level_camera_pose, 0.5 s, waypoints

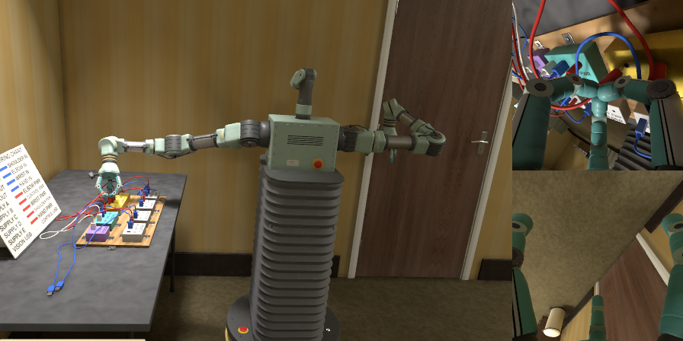R 667 446 1977, 0 100 0, -10 0 100, 142, tips 0 -82 147, 71 41 147, -71 41 147. L -577 628 1634, 16 80 -57, -21 60 78, 1, tips 0 8 130, 8 -2 134, -8 -2 134. Base. Camera 719, 2 27 96, 100 -7 0
R667611744500600500490500600142t500500500i500500500m500500500 L356657659516580443479560578001t500500500i500500500m500500500 B500500500

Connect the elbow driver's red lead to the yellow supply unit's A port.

L356660658516580442480560577000t500497498i487504491m513504491
